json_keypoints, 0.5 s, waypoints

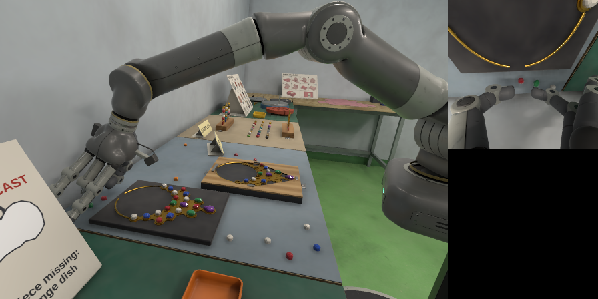R 749 451 829, 32 19 -93, -31 95 9, 28, tips 0 -27 158, 30 123 159, 0 24 160, -30 125 157. Base. Camera 217 746 1134, 50 -80 -33, -84 -54 5
{"arm": {"points": [709.9, 427.9, 940.7, 756.2, 428.1, 827.4, 741.3, 473.4, 831.5], "thumb": [0.0, -27.1, 158.2], "index": [30.3, 122.8, 158.8], "middle": [0.0, 24.1, 160.4], "ring": [-30.3, 124.6, 157.0]}, "base": [0.0, 0.0, 0.000]}

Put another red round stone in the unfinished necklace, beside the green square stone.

{"arm": {"points": [709.3, 426.8, 925.1, 755.0, 432.2, 812.7, 743.4, 467.4, 815.8], "thumb": [0.0, -22.1, 158.3], "index": [30.3, 125.2, 156.7], "middle": [0.0, 17.2, 160.4], "ring": [-30.3, 124.8, 157.4]}}
